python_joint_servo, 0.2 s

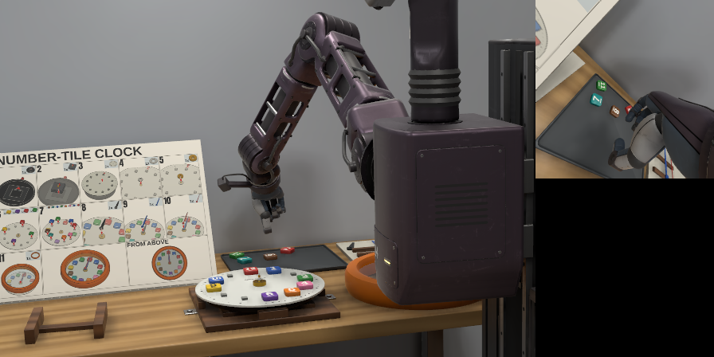R joints -7 128 -57 100 -101 37 -73, 203 -639 861, -15 1 -99, -6 -100 0, 18, tips 14 18 90, 14 61 92, 6 37 62, -9 34 55, -18 33 50. Torso joints 562. Base. Camera 391 1105 1276, -11 -98 -17, -99 12 -4
arm.servo_j([-0.126, 2.238, -1.001, 1.754, -1.770, 0.643, -1.275])
arm.gripper.move(0.018)
arm.move_thumb(0.014, 0.018, 0.090)
arm.move_index(0.014, 0.061, 0.092)
arm.move_middle(0.006, 0.037, 0.062)
arm.move_ring(-0.009, 0.034, 0.055)
arm.move_little(-0.018, 0.033, 0.050)
torso.move(0.562)
base.move(0.000, 0.000, 0.000)

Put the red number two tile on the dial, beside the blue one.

arm.servo_j([-0.078, 2.205, -1.180, 1.632, -1.904, 0.334, -1.512])
arm.move_index(0.013, 0.061, 0.092)
arm.move_ring(-0.009, 0.034, 0.056)
arm.move_little(-0.017, 0.032, 0.049)
